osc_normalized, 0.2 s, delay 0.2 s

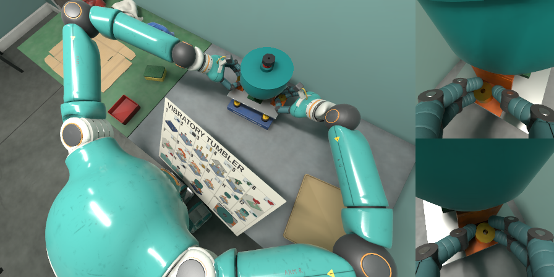R 638 -61 131, 23 72 -65, 97 -10 22, 16, tips 0 -19 145, 12 12 144, -12 17 146. L 594 104 135, 60 -45 -66, -73 -65 -22, 15, tips 0 17 145, 12 -10 144, -12 -18 147. Base. Camera 247 -178 728, 16 31 -94, 72 -69 -10

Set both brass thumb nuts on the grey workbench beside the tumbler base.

[0.001, 0.002, 0.021, 0.000, 0.000, 0.000, 0.98, 0.000, 0.000, 0.000, 0.000, -0.016, -0.001, 0.000, -0.011, 0.000, -0.002, -0.003, 0.020, 0.000, 0.000, 0.000, 0.99, 0.000, 0.000, 0.000, 0.000, 0.000, 0.000, 0.000, 0.000, 0.000, 0.000, 0.000, 0.000]
